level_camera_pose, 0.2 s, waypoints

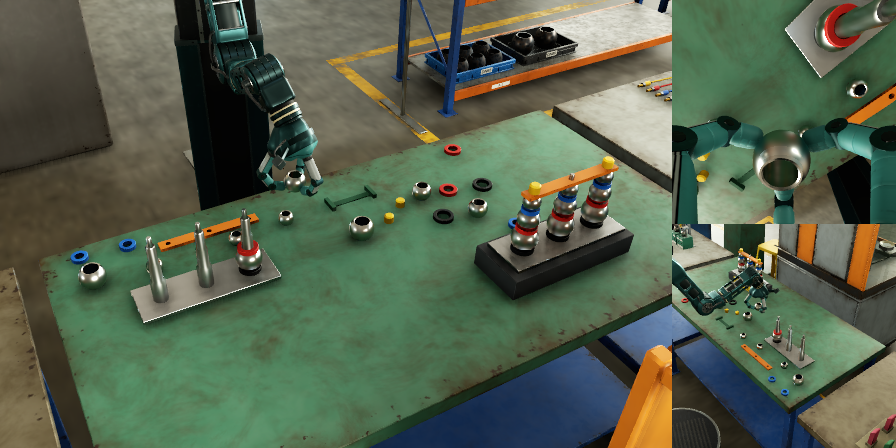R -88 829 1181, 0 100 1, -73 -1 69, 38, tips 0 -29 138, 23 13 135, -23 13 135. Base. Camera 1806, 0 62 79, 100 0 0
R478707545500600501427499569038t500500500i500500500m500500500 B500500500

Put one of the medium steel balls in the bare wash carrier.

R469703536499600500436500577023t500505498i491495495m509495495
